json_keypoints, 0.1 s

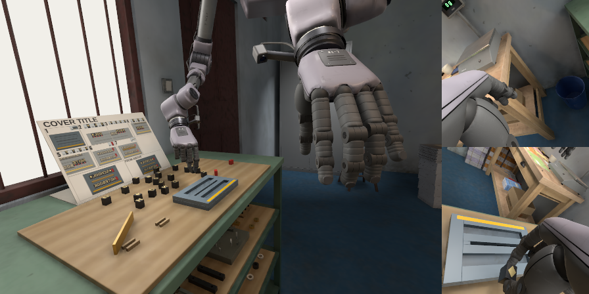R 237 -314 86, 0 0 -100, 85 52 0, 5, tips 14 33 124, 22 62 125, 5 44 66, -12 41 58, -27 38 54. L 621 -39 217, 0 0 -100, -100 0 0, 96, tips 15 12 123, 26 -105 124, 5 -106 125, -16 -106 122, -40 -102 103. Base. Camera 890 -128 292, -97 -12 -21, -12 99 -5
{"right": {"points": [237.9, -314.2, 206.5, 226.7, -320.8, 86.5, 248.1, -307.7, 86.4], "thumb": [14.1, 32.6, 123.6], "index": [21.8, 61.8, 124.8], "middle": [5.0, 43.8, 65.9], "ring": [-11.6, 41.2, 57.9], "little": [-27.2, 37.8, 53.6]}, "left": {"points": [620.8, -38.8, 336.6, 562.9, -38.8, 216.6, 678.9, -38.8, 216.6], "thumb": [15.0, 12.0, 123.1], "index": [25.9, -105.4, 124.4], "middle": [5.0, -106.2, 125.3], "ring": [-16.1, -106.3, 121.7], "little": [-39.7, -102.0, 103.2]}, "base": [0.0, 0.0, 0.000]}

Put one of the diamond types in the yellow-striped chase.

{"right": {"points": [297.0, -314.1, 201.5, 289.9, -321.7, 81.5, 303.3, -306.8, 81.5], "thumb": [15.9, 43.6, 120.2], "index": [20.8, 51.1, 121.3], "middle": [5.0, 43.7, 64.4], "ring": [-11.5, 41.5, 56.3], "little": [-27.1, 38.6, 52.5]}, "left": {"points": [621.5, -38.3, 336.8, 563.5, -38.3, 216.8, 679.5, -38.3, 216.8]}}
